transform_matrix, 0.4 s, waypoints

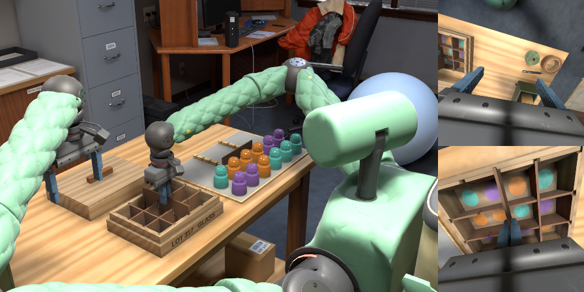R 687 -80 80, 0 0 -100, 3 100 0, 3. L 610 278 326, 0 0 -100, 0 100 0, 110. Base. Camera -214 875 883, 53 -73 -43, -81 -58 -2
right matrix: -0.999 0.035 -0.002 0.687 0.035 0.999 -0.002 -0.080 0.002 -0.003 -1.000 0.080; gripper: 0.003
left matrix: -1.000 -0.001 -0.002 0.610 -0.001 1.000 0.001 0.278 0.002 0.001 -1.000 0.326; gripper: 0.110
base: 0.000 0.000 0.000

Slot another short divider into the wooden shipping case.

right matrix: -0.999 0.036 -0.002 0.687 0.036 0.999 -0.001 -0.080 0.002 -0.002 -1.000 0.052; gripper: 0.000
left matrix: -1.000 -0.001 -0.003 0.610 -0.001 1.000 0.000 0.278 0.003 0.000 -1.000 0.326
